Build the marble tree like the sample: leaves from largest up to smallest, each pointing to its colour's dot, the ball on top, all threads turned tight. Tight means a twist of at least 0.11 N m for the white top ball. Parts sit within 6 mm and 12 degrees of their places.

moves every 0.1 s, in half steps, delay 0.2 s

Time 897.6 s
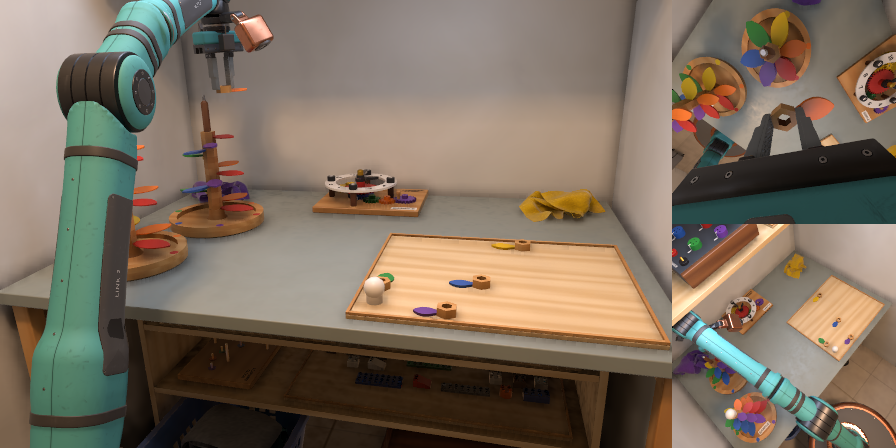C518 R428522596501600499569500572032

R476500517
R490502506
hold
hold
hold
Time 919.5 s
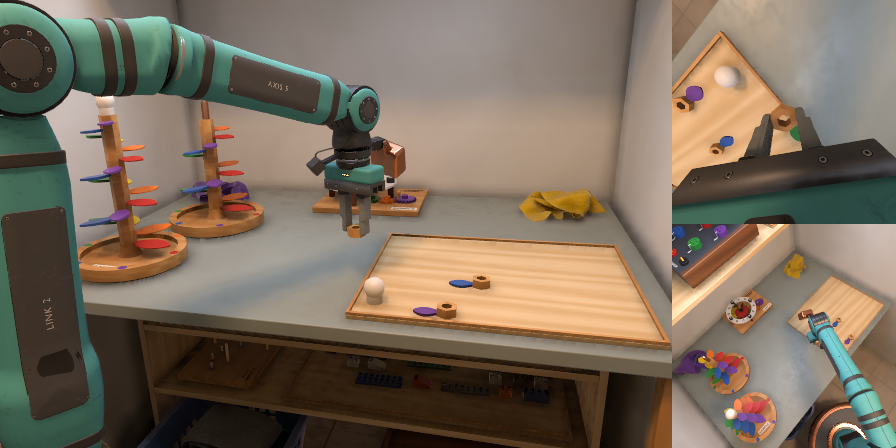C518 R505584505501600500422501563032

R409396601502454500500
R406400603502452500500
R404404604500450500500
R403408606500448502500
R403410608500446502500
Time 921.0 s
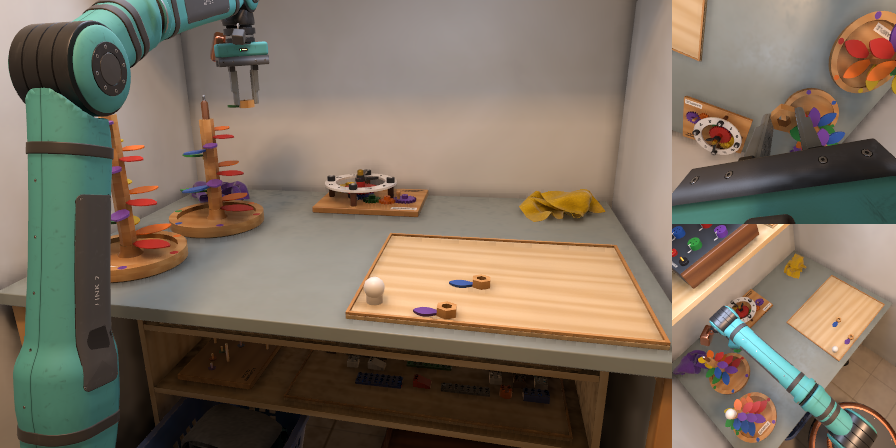C518 R446529571501600500408501461032

R391468624502462500500
R395480616500468500500
R405492606500472500500
R422502587500480502500
R443508565500486502500
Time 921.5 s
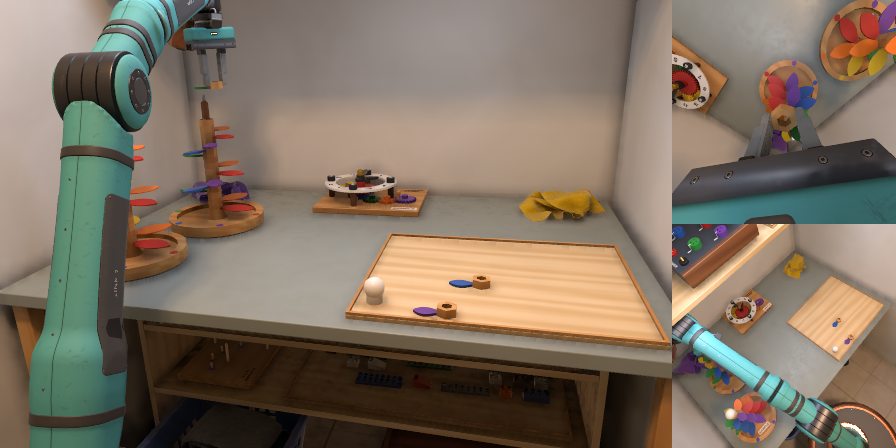C518 R424520597501600500423501436032

R464506541
R481504522
hold
hold
hold
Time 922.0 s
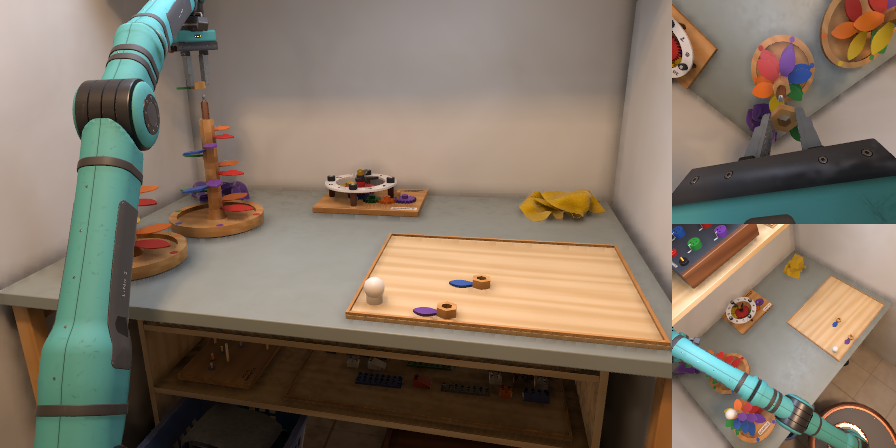C518 R411521610500600500430500429032

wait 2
R503498497
R505498495
hold
R503498497
hold
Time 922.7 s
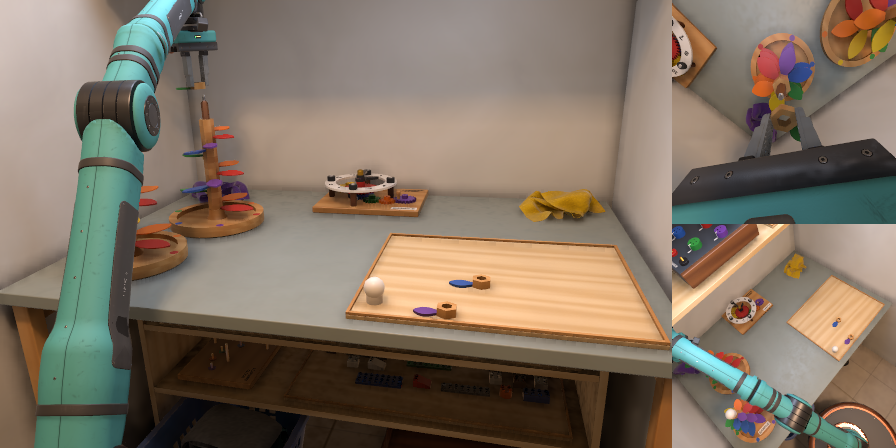C518 R411522611500600500430500429032

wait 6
R516506483
R527516471
R527528469502500500500
R517532479
R506538493
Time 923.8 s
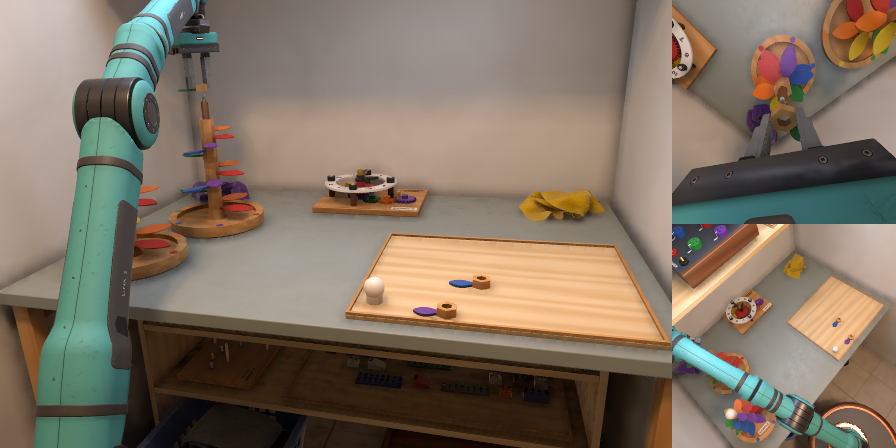C518 R413523609500600500430500429032

R502540498
R500542498
R501542494
R500550498
R500550498
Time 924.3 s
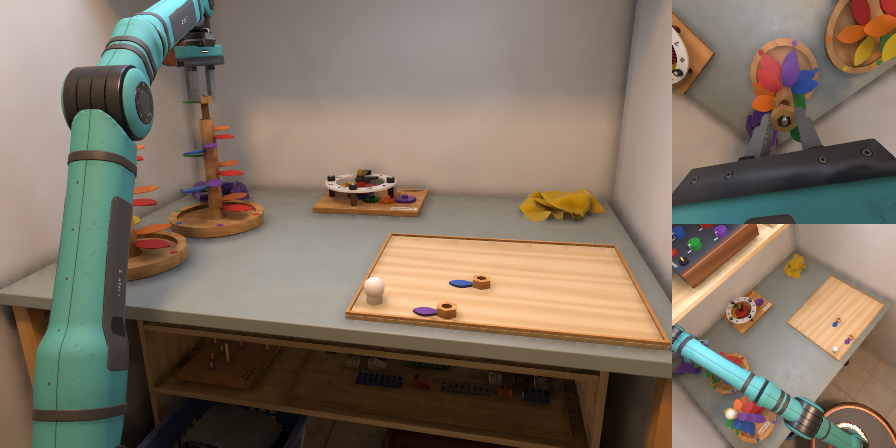C518 R415531607500600500430500429032

R501538496
R501520496500500498510
hold
hold
hold
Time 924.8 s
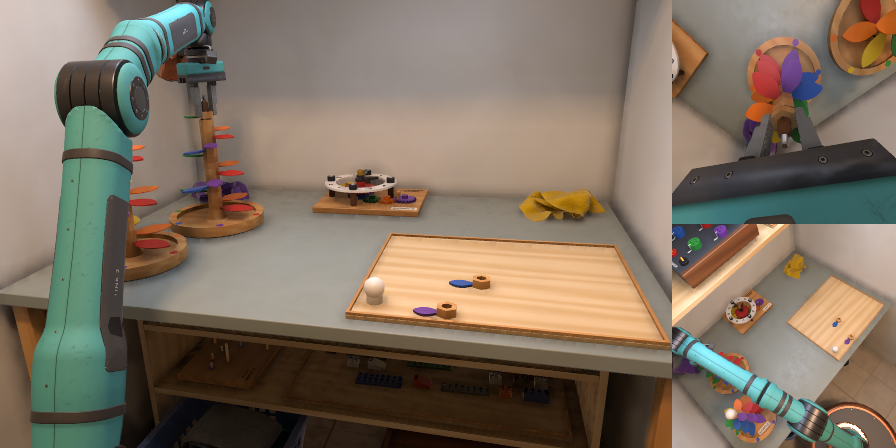C518 R415540607500600500430500429032

hold
hold
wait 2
R498474500500500502500
R503452497
R527446477500508502500
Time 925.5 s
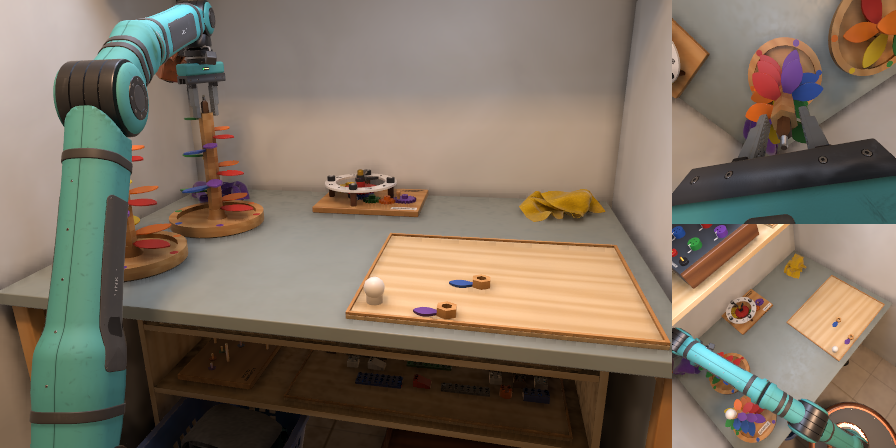C518 R415540607501600500430501429042

R557458453500516500500
R592484426500530500500
R612508408500542500500
R622528399500552500500
R624538398500560500500
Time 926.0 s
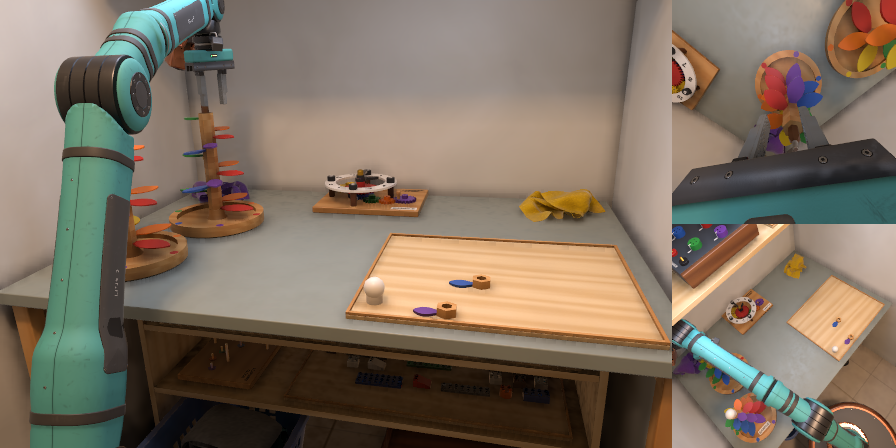C518 R425533600500600500423500437042

R624542398500566500500
R624544400500570500500
R624546400500574498500
R622546401500578498500
R622548399500582498500
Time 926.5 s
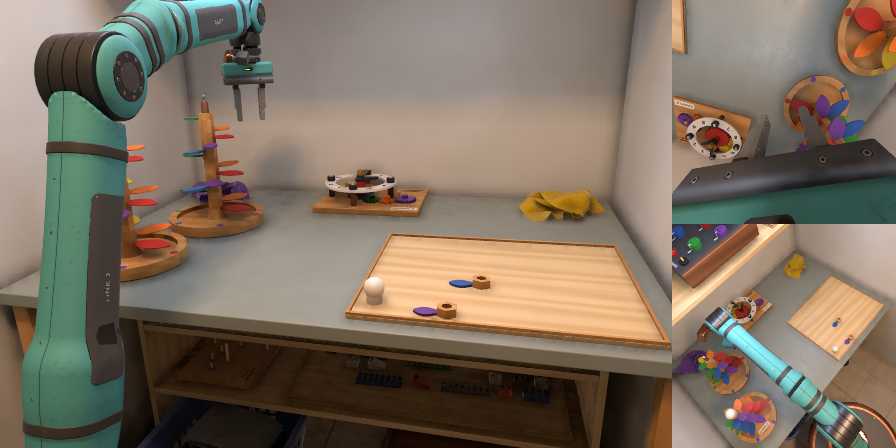C518 R451542579499600500403499477042

R622550401500584498500
R622550401500586498500
R622552401498588498500
R620550401498590500500
R620552401498592500500
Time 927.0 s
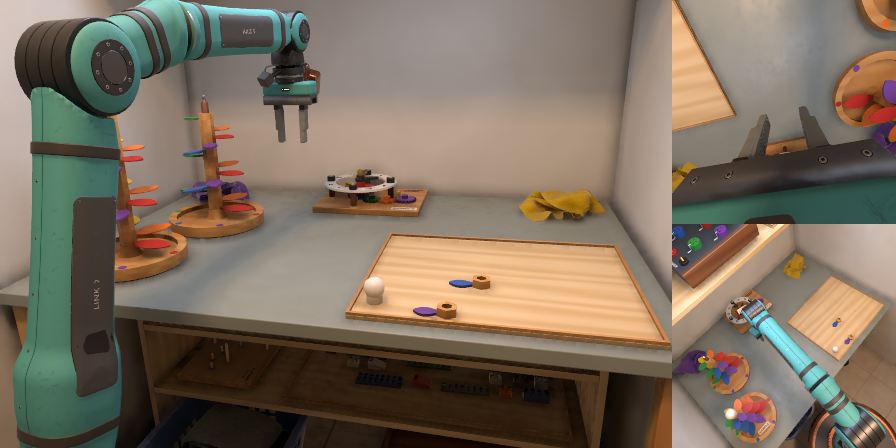C518 R476552559499600501407499536042

R619552403500592498500
R621554403498592498500
R619554403498590498500
R619556403498588498500
R619556403498586498500
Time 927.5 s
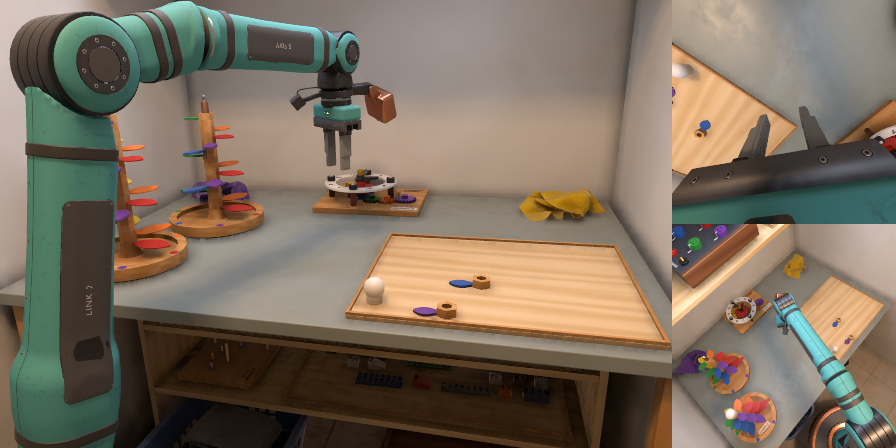C518 R501564539499600501449499586042

R619558403498584498500
R619558403498582498500
R619560403498580498500
R619560405498576498500
R619562405498572498500
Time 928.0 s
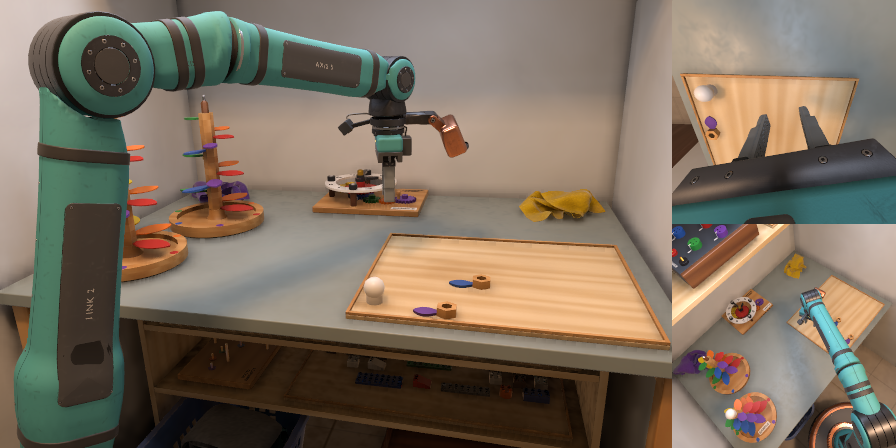C518 R526576519499600500508500600042

R618566407498566498500
R614566406498560500500
R607566413500552500500
R597562423500542500500
R577556439498530498500
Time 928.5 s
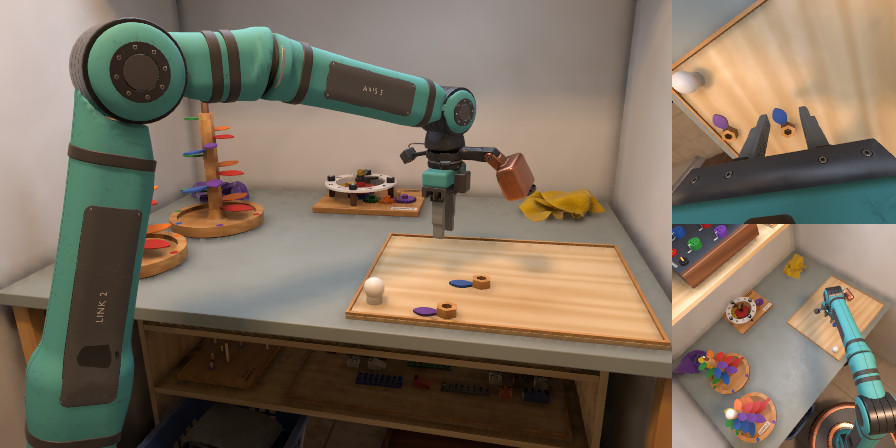C518 R551590499500600500555500584042

R557546455498518498500
R532532474498510498500
R515518487
R505506495
hold
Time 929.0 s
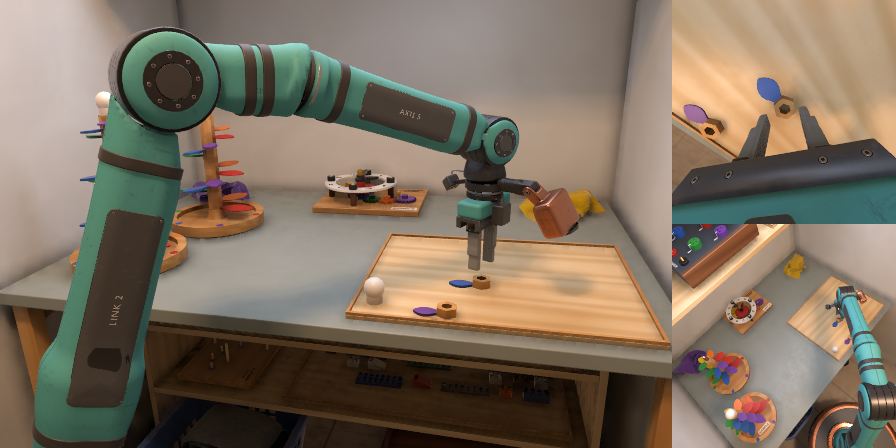C518 R564601489500600500569500572042

hold
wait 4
R494496499
hold
hold
R496496499
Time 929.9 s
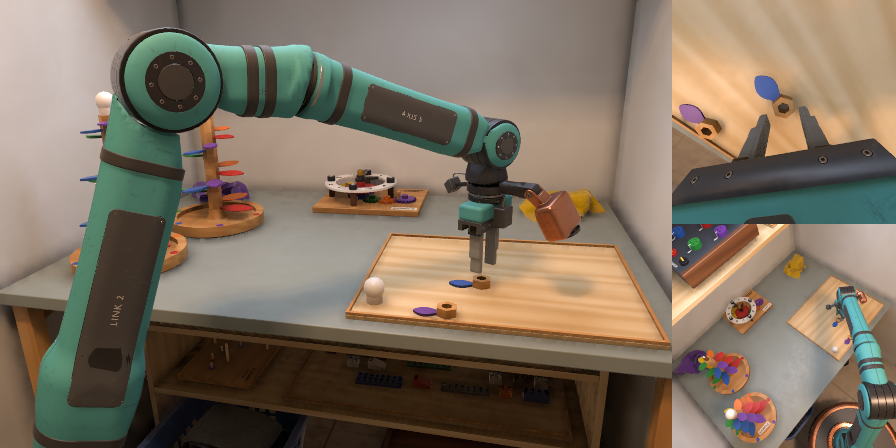C518 R565602489500600500569500572042

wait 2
R498518500
R498536502
R498546502
R498536500
R498520498
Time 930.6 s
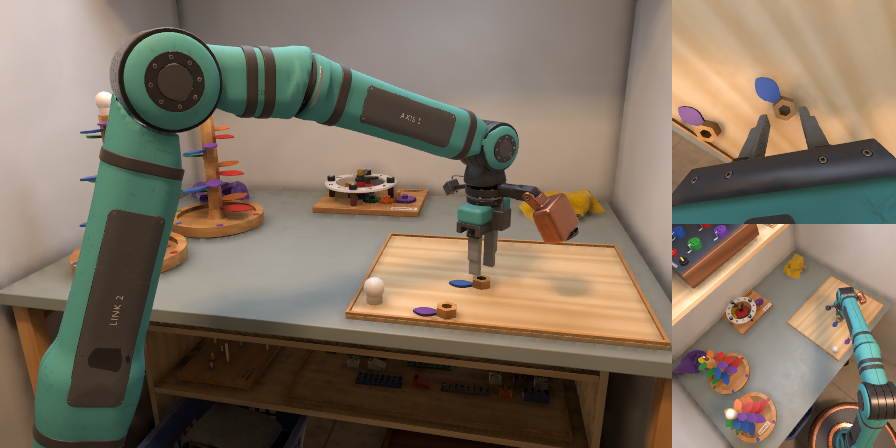C518 R564604489500600500569500572042

R498506498502500500488
hold
R498498500
hold
hold
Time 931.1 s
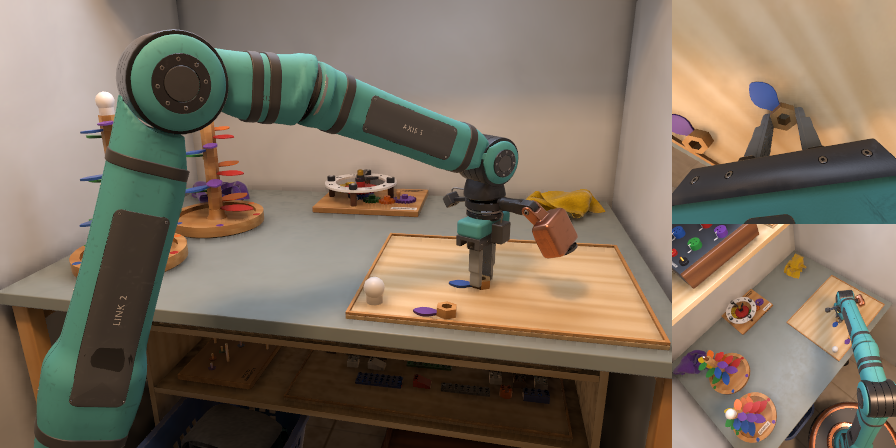C518 R564609489500600500569500572032

hold
R491476504
R481454512
R461426530500498498500
R439412546500494498500
R419404564500490500500
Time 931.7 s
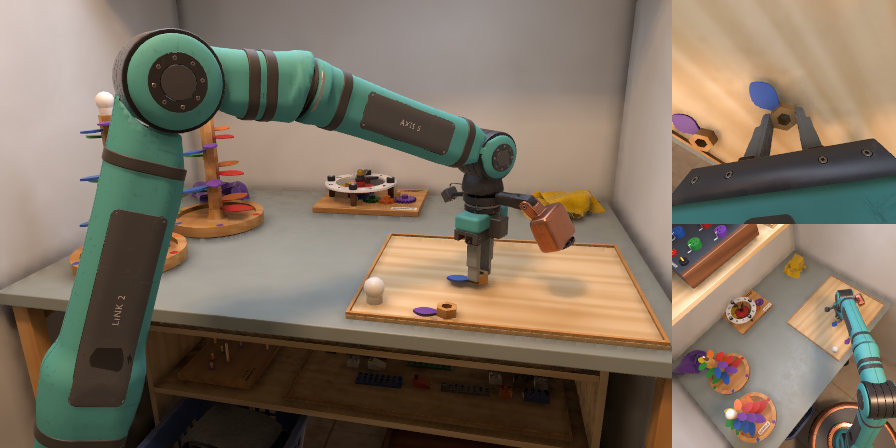C518 R563605490500600500569500572032

R404402575500486500500
R398406582500484500500
R394408583500480500500
R392412585500478500500
R389416587502476502500
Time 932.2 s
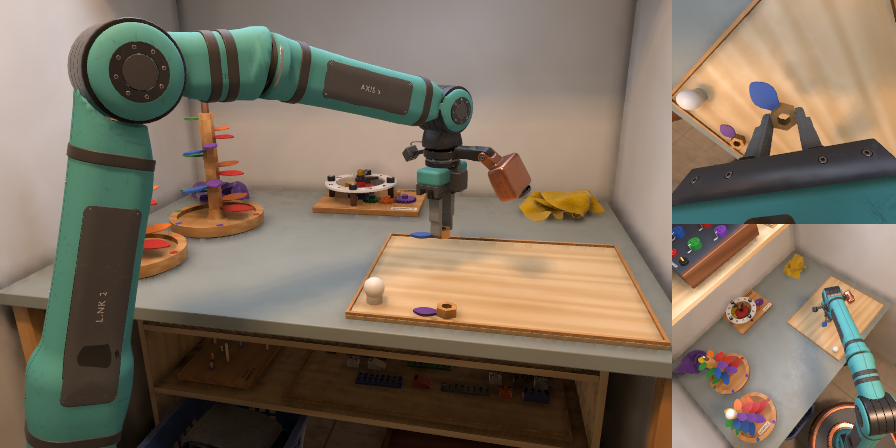C518 R546586504501600500563499578032

R389418589502476502500
R386420590502474500500
R386424590500474500500
R384424592500472500500
R386426590502472502500
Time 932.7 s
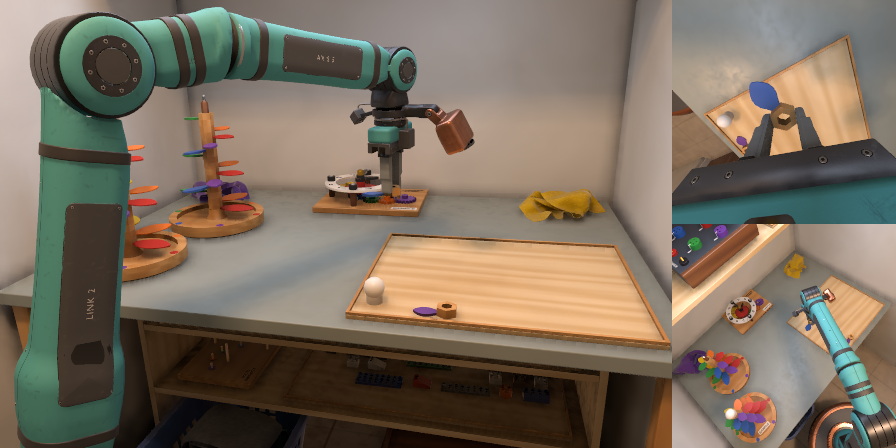C518 R523570523501600500549500587032

R386426592502470502500
R384428592502470502500
R384430594500470500500
R384432594502470500500
R384432594502470500500
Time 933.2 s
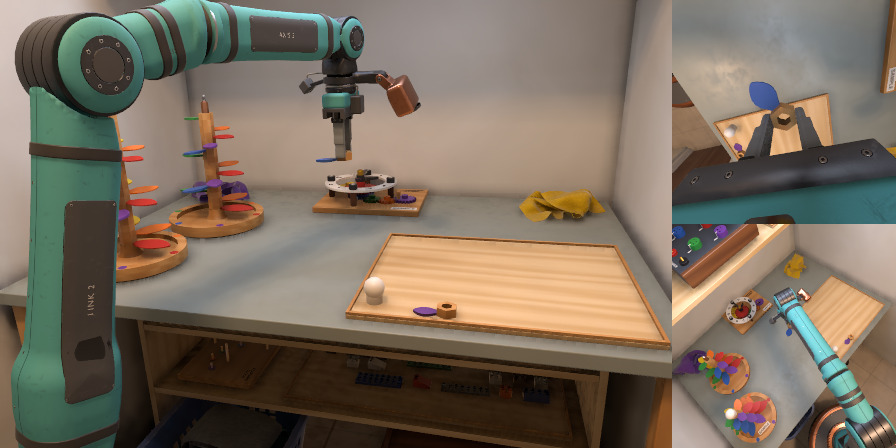C518 R500555542501600500529500596032

R382434593502470502500
R382436593500470502500
R381438595500472502500
R381438595500472500500
R381440595502474500500
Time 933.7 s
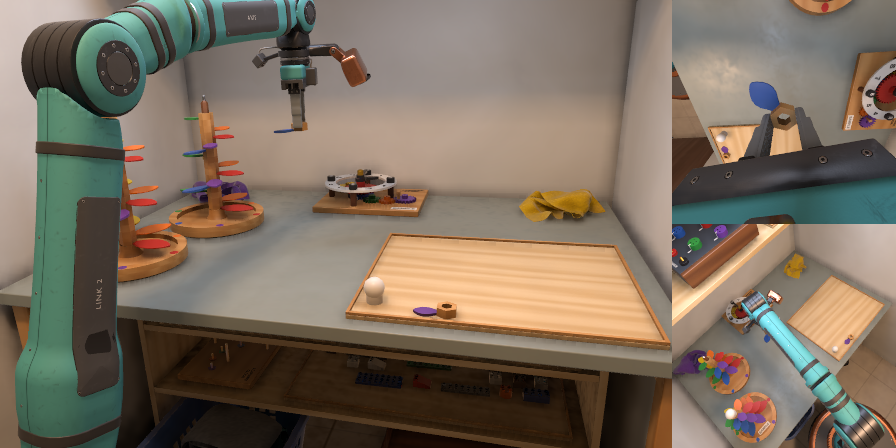C518 R476541561501600500508500600032

R381442595502474500500
R381444595502476502500
R381446597500476502500
R379450597500478502500
R379454597500480500500
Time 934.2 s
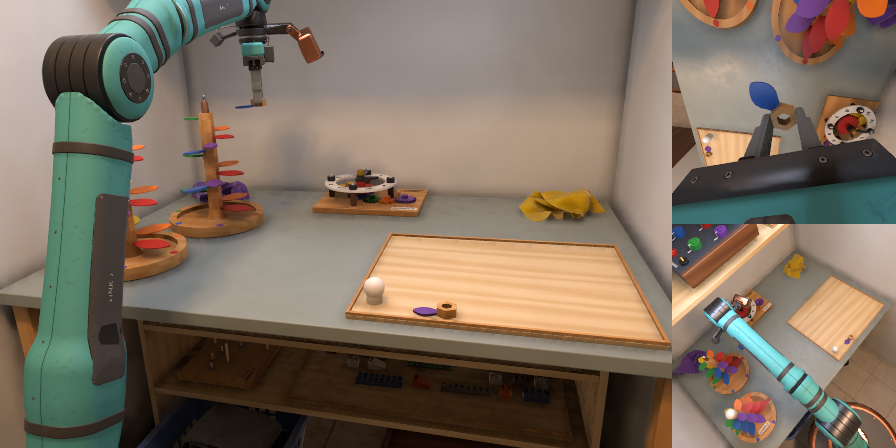C518 R451529582501600500489500599032

R384462592502484500500
R396472584502486500500
R416484568502490502500
R436494552500494502500
R458498532
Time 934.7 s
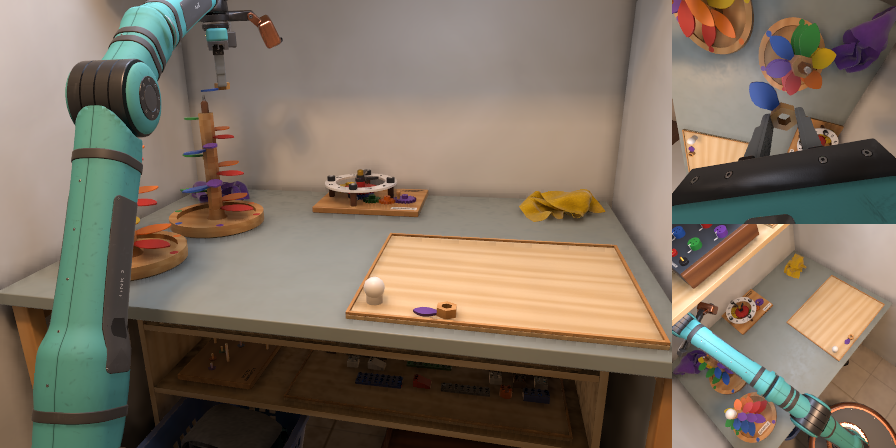C518 R427521601501600501476500597032

R478500518
R490500506
hold
hold
hold
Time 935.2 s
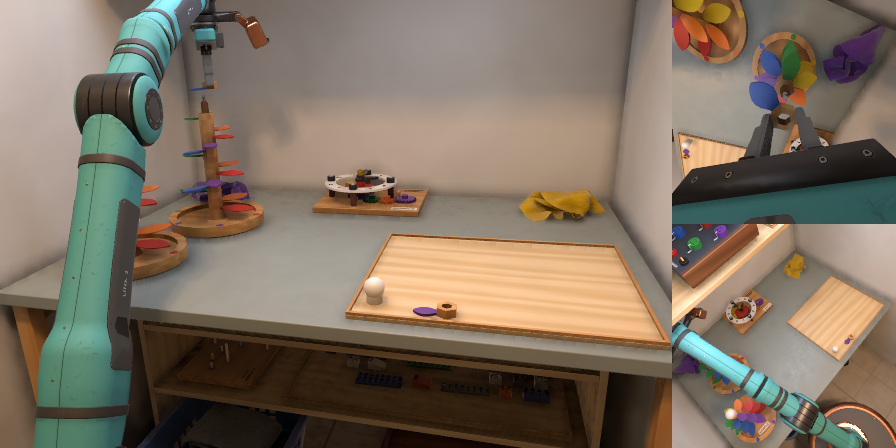C518 R420521607500600500475500597032

hold
hold
R503498497
R505498495
hold
R503498497
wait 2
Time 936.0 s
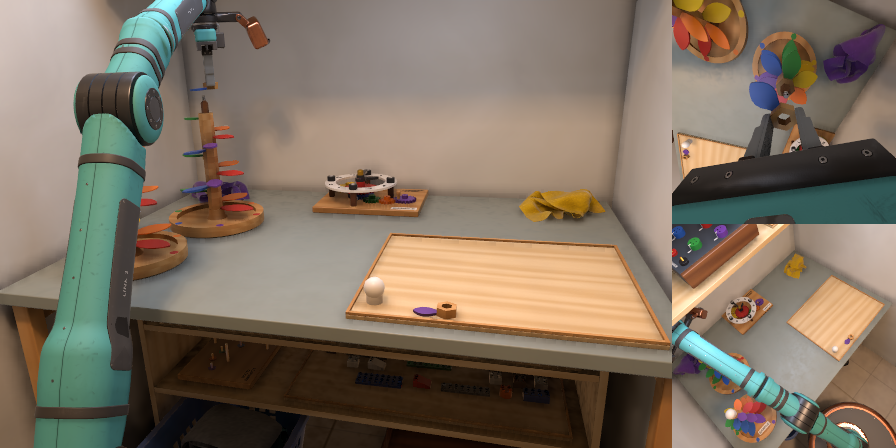C518 R420521607500600500475500597032

R480506500500498500500
R463516500
R461528500
R478536499
R493538496
R500540498
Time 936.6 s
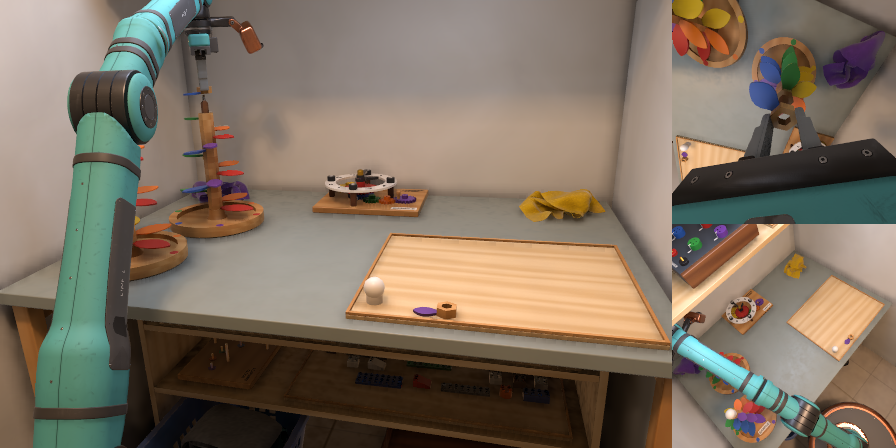C518 R415525607500600500474500596032

R500540498
R501540496
R501532496
R501522496
R500510498
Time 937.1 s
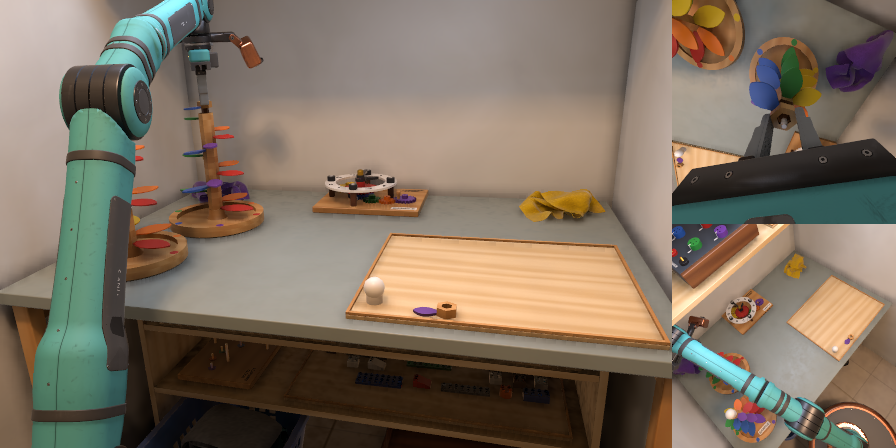C518 R415534607500600500474500596032

R500506498500498500510
hold
hold
hold
hold
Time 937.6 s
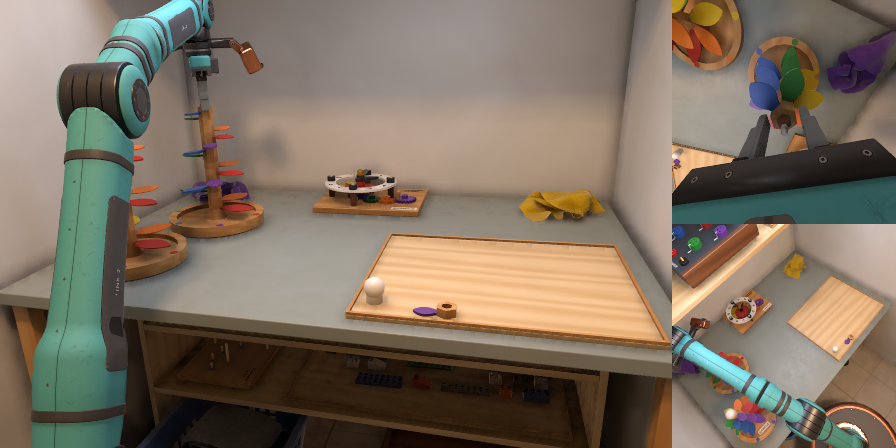C518 R415536607500600500473500596042

hold
R522490503
R546482504500502500500
R578486488500506500500
R600496464500512500500
R610510428502520500500
R613524402502528500500
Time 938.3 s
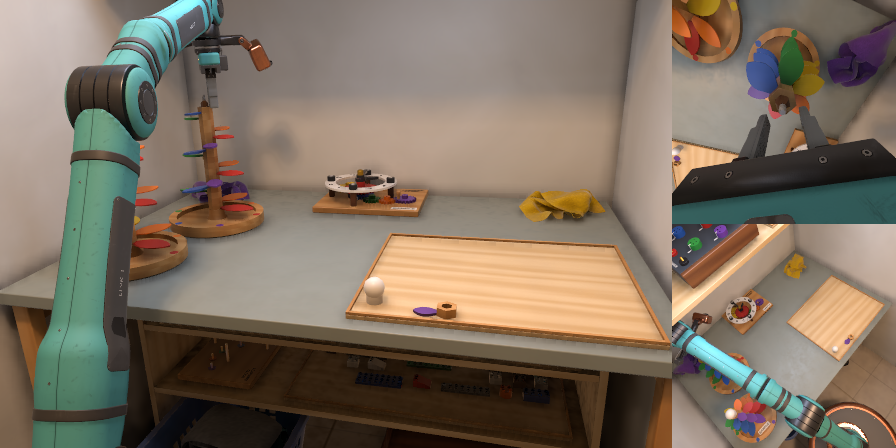C518 R423535607500600500474500597042

R608534386500536500500
R606540380500540500500
R604542379498544498500
R602544377500546498500
R600544376500550498500
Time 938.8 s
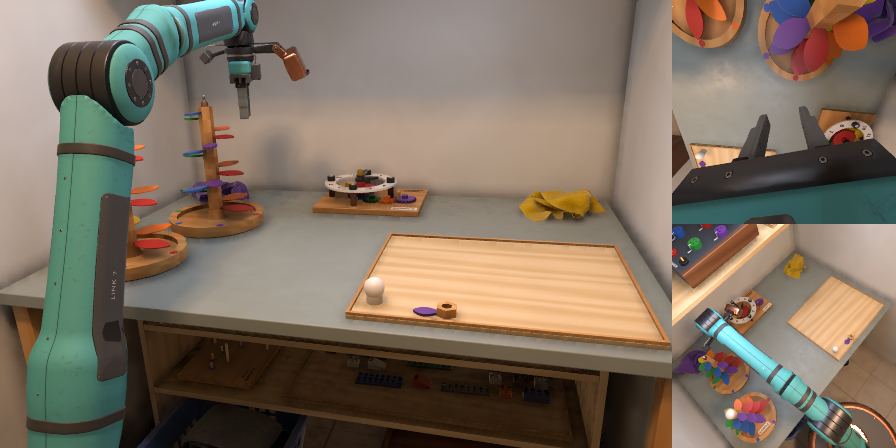C518 R446541587499600501497499600042

R598546378500552498500
R596546378498556500500
R596546376498558500500
R596548376498558500500
R596548376498560498500
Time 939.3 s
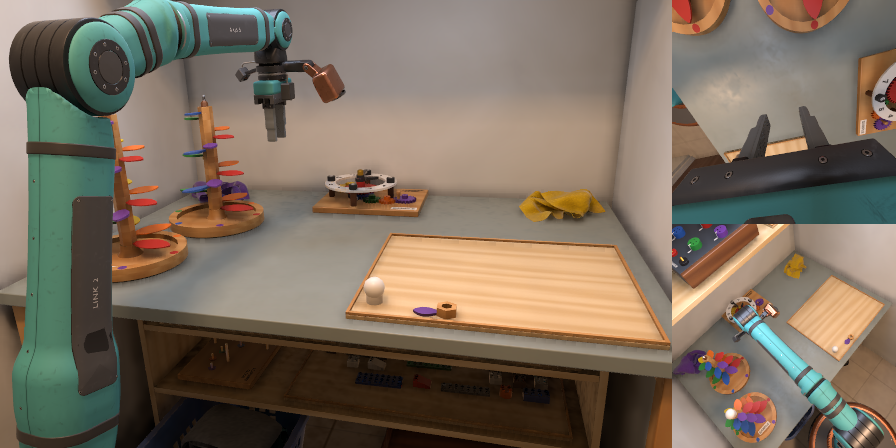C518 R466551562500600501534499594042

R594548375498560498500
R594548377498562498500
R593550375498562500500
R593550375498562500500
R593550375498560498500
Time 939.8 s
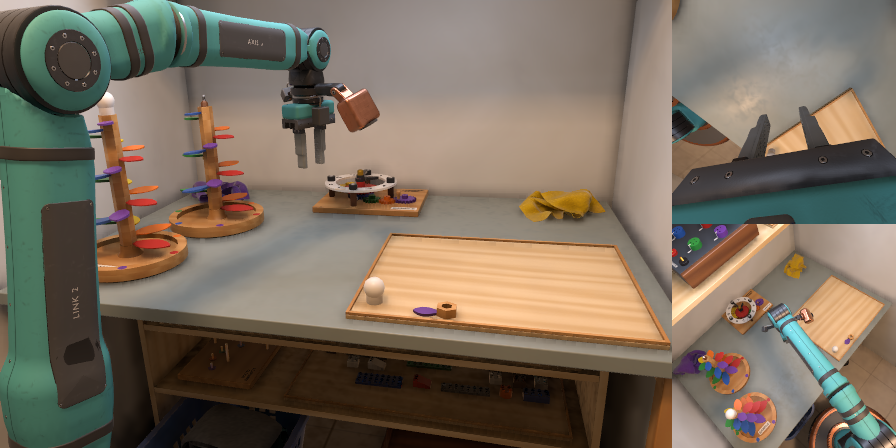C518 R487562537500600500570500571042

R593550375498560498500
R592552377498558498500
R592554377500558500500
R592554377500556498500
R590554376498554498500
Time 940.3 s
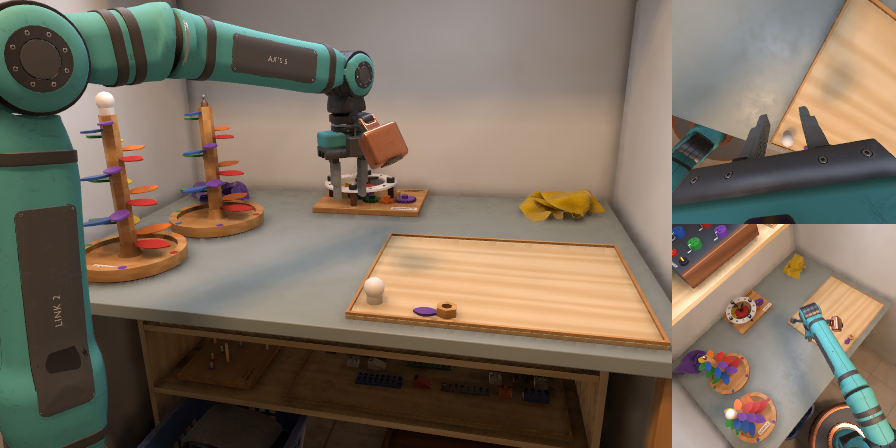C518 R506573511500600500594500535042

R590554376498550498500
R590556376498548500500
R590560376498544500500
R588560378498542500500
R582560387498534500500
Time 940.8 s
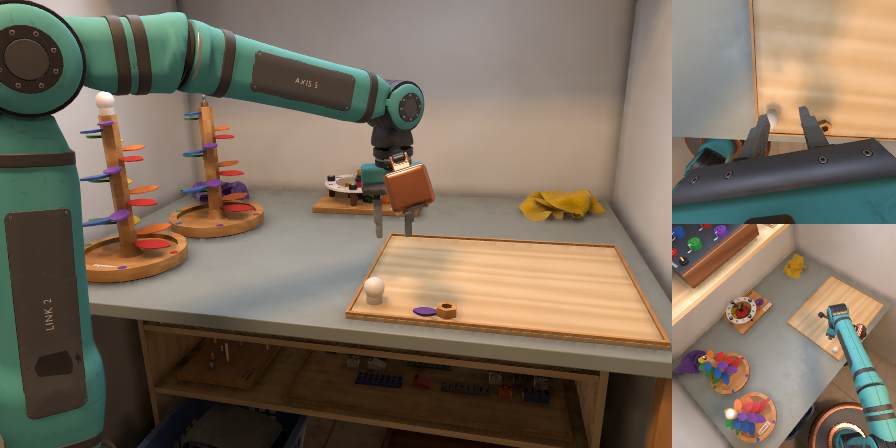C518 R525585485500600501600500498042

R573558397498528498500
R559552419498520498500
R544544440498514498500
R526530465
R514518483
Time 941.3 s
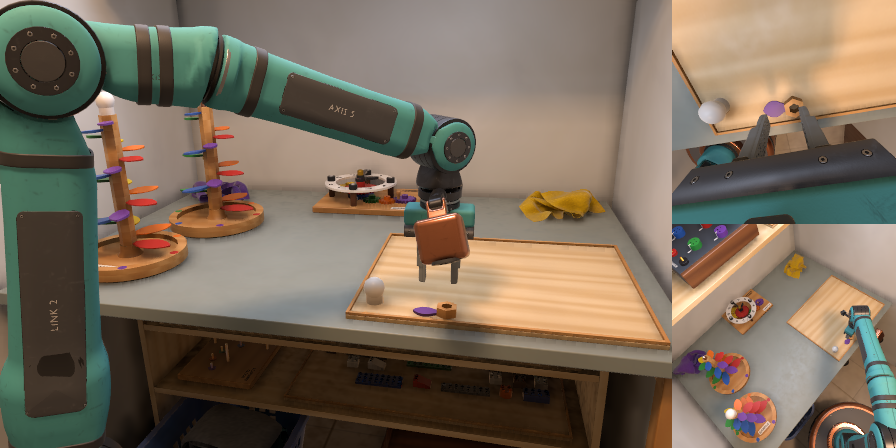C518 R541598464500600500597500475042

R504508493
hold
R498498500
hold
hold
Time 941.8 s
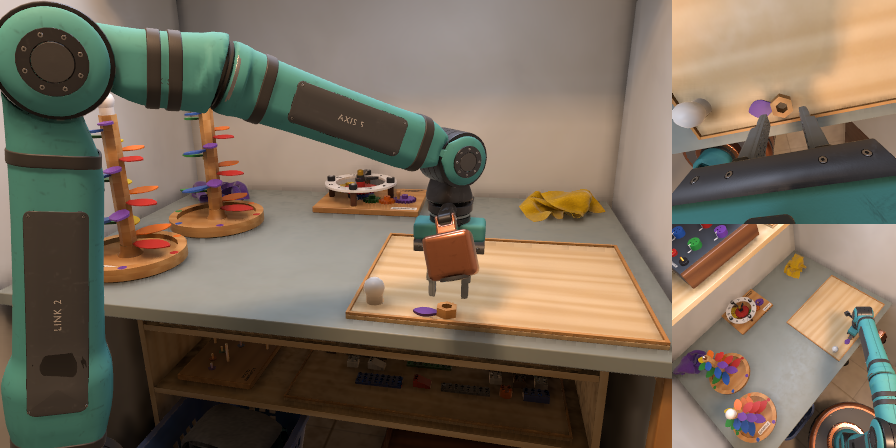C518 R543601461500600500596500474042

hold
hold
R496496501
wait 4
R498518500
R498538502
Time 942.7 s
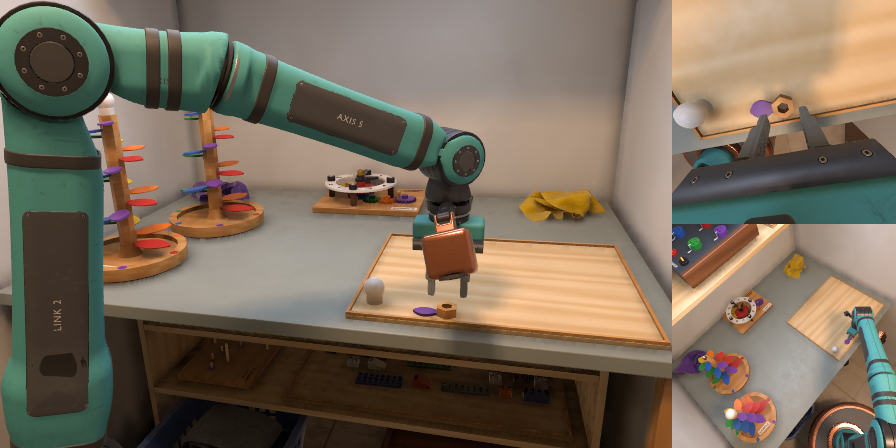C518 R543601461500600500596500474042

R498548502
R496538501
R496520499
R496506499502500500488
hold
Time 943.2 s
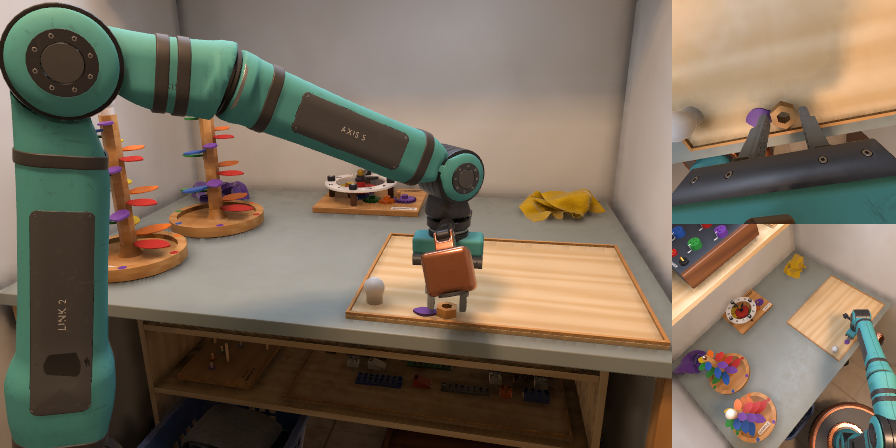C518 R543609462500600500596500474042

hold
hold
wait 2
R492476507
R484454517
R465426538500494500500
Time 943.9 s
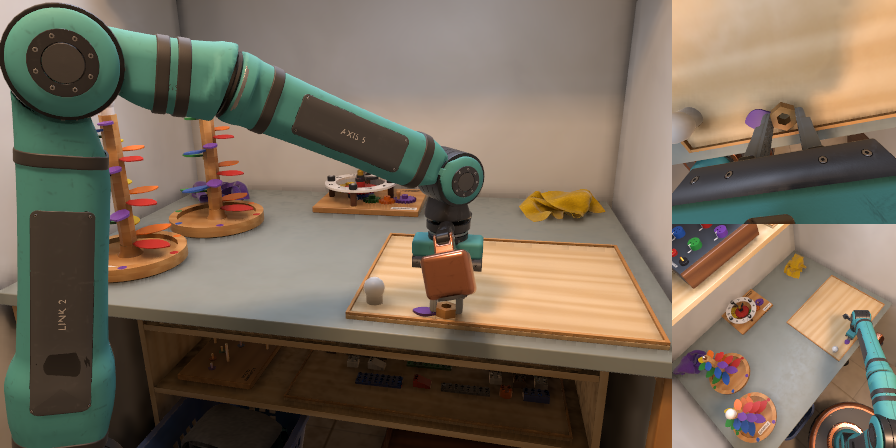C518 R543609462500600500596500474032

R448412558500488500500
R430404579500478500500
R421404593500472500500
R413406602500464500500
R409410607500460500500
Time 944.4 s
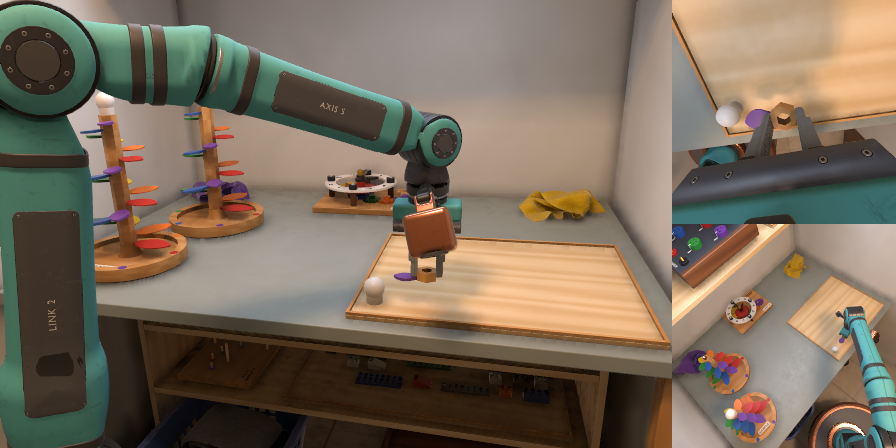C518 R534594472500600500598500481032

R407414609502456500500
R405416610502452500500
R402418612502450500500
R402420612502446500500
R402422614502444500500
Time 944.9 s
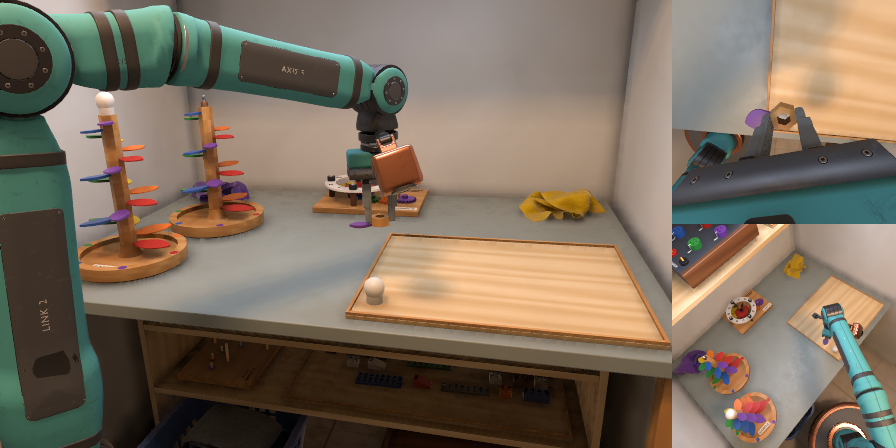C518 R515576494501600500599499511032

R402424614502442502500
R402426614500442502500
R401428616500440502500
R401430616502440500500
R401432618502438500500
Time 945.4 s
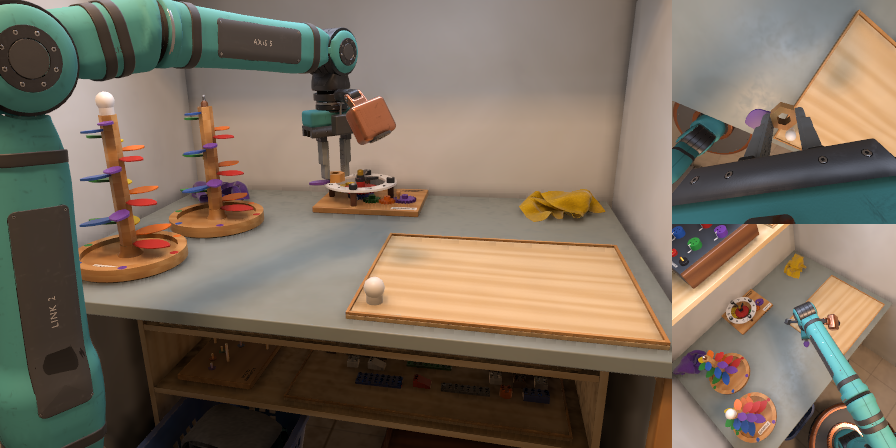C518 R496560518501600499587500549032

R399432617502438500500
R399432617502438500500
R399434617502440502500
R399436617502440502500
R399438619502440502500
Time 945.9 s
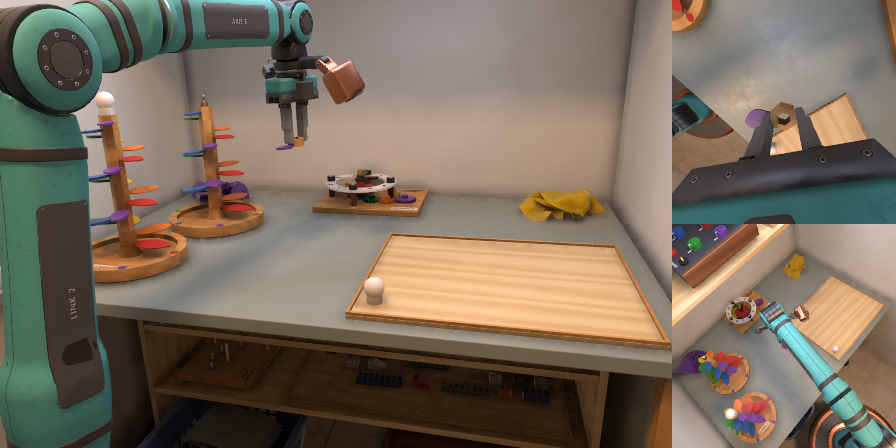C518 R475546542501600500558500582032

R399440619502442500500
R399440619502444500500
R398442621500448500500
R398444621500450502500
R398448621500452502500
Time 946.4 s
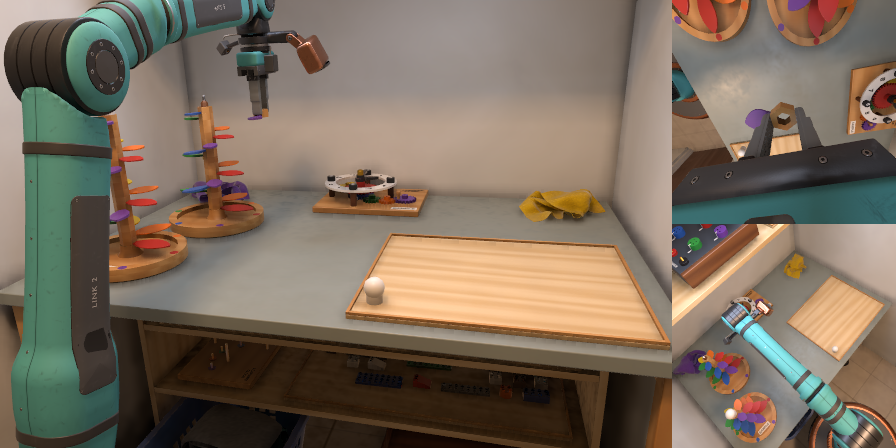C518 R454534567501600500520500598032

R396452621502456502500
R396456621502458502500
R401464616502464500500
R412472606502470500500
R426484586500478500500
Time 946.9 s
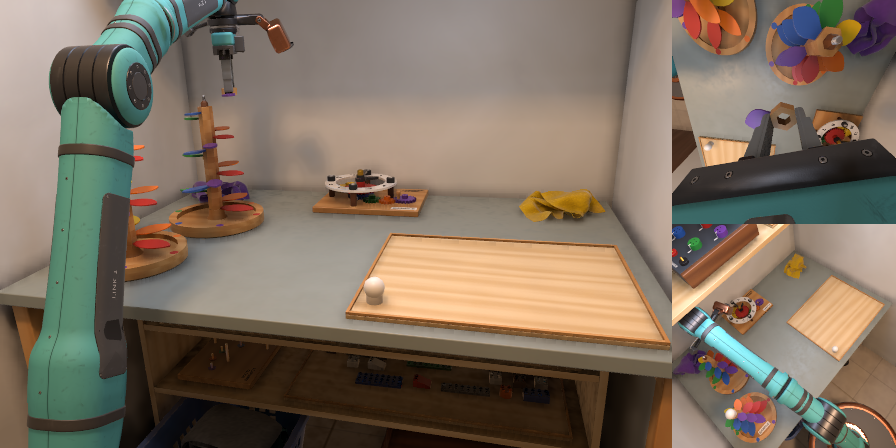C518 R433523592500600500487500599032

R445494566500486502500
R464500541
R481502522
R492500509
hold
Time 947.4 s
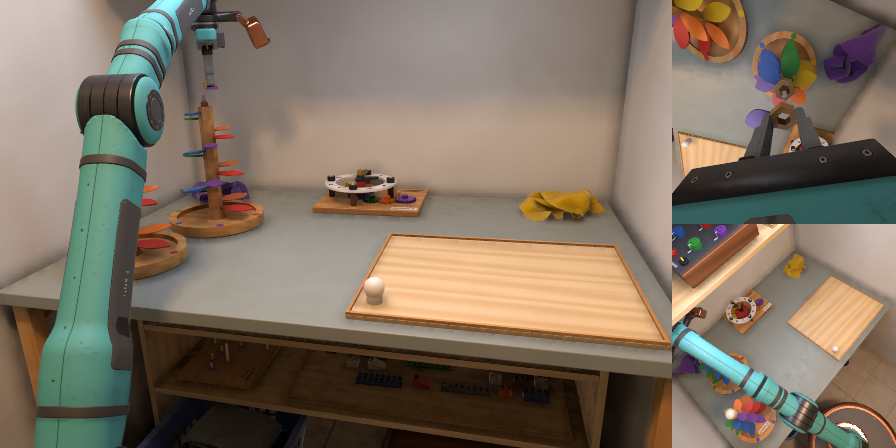C518 R420521608500600500474500597032

R502500500
hold
hold
hold
hold
hold
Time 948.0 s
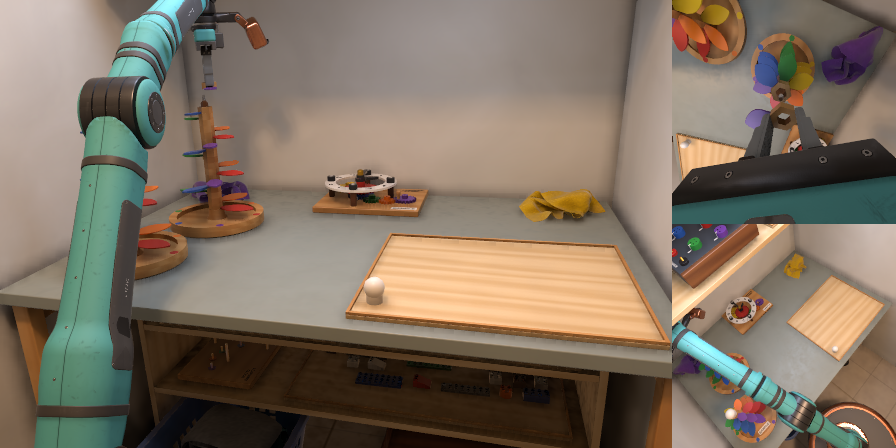C518 R419521609500600500474500597032

R503498495
hold
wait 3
R483508492
R470518489500498500500
R468528489
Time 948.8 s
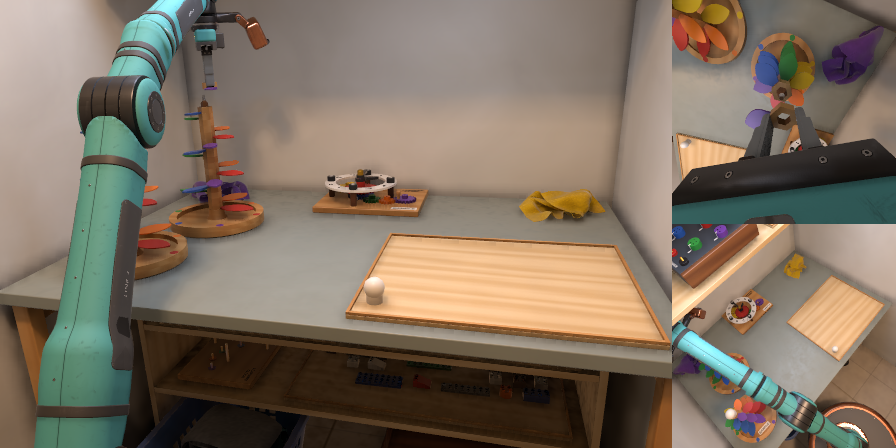C518 R420521608500600500474500597032

R481534492
R495538497
R500538498
R500528498
R501518496
